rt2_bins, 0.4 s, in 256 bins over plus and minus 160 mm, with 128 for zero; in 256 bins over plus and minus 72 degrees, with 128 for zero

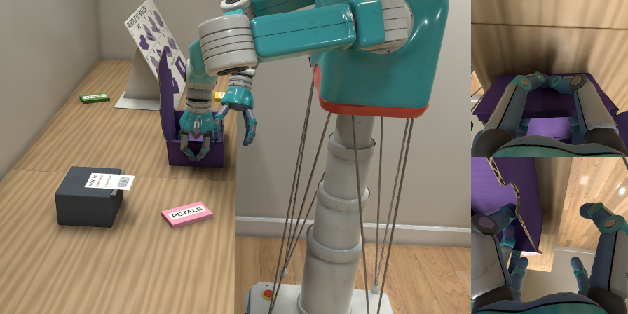R 321 100 865, 8 50 -86, -77 58 27, 95, tips 0 -54 123, 55 0 123, 0 54 123, -54 0 123. L 411 151 831, 5 -3 -100, 65 76 1, 13, tips 0 6 121, 6 0 121, 0 -20 119, -21 0 119. Base. Camera 282 1343 1433, 2 -89 -45, -100 -5 6

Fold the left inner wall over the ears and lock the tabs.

0 127 128 117 128 128 128 62 128 128 128 128 128 128 128 128 128 128 128 128 128 128 123 128 128 128 255 128 126 126 125 128 125 128 131 126 132 128 126 128 128 128
